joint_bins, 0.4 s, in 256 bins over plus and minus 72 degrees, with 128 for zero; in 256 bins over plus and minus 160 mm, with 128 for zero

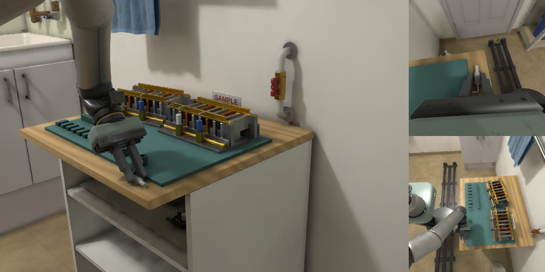R joints -120 -62 -126 134 73 -86 164, 374 -219 17, -2 -67 -74, -100 3 0, 18. Torso joints 455. Base. Camera -70 -950 400, 62 71 -34, 75 -66 -2

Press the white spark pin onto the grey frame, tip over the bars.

128 128 128 128 128 128 128 20 128 128 128 128
